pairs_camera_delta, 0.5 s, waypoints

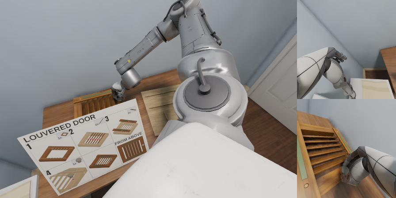R -176 -2 810, 0 64 77, -81 -45 38, 25, tips 15 29 134, 26 71 135, 7 71 136, -11 43 71. L -605 77 72, 0 64 77, 81 45 -38, 104, tips 9 10 133, 25 -112 135, 6 -113 135, -11 -113 131. Base. Head -54 50. Camera 684, 0 -64 -77

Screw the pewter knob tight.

R: position x=+1 y=+0 z=+0 rotation rx=-0.1 ry=+23.0 rz=+27.6 grip=-17 thumb thumb_x=+0 thumb_y=+10 thumb_z=-2 index index_x=-1 index_y=-7 index_z=-1 middle middle_x=+0 middle_y=-6 middle_z=-2 ring ring_x=+0 ring_y=+0 ring_z=-5 | L: position x=+0 y=+0 z=+0 rotation rx=+0.0 ry=+0.0 rz=+0.0 | base forward=+0 left=+0 turn_left=+0.0 | head pan=+0.1 tilt=+0.0
